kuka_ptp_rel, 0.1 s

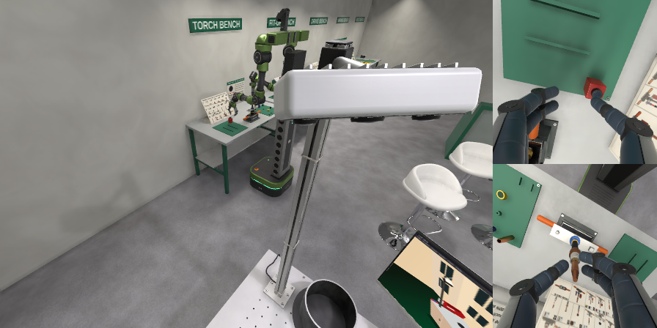R joints -30 -1 119 -43 -109 -111, 423 -105 1093, 0 0 -100, -54 84 0, 16, tips 0 -18 145, 12 14 146, -12 17 147. L joints -11 -2 90 -15 -50 -156, 508 163 913, -1 -1 -100, 99 14 -1, 47, tips 0 32 146, 12 -32 146, -12 -31 146. Torso joints 824. Base. Camera -1060 1830 1866, 51 -63 -59, -77 -64 1

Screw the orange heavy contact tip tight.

R: GRIP(20.2)
R: SET_middle({middle_x 0.0, middle_y 0.7, middle_z -1.0})
L: GRIP(46.7)
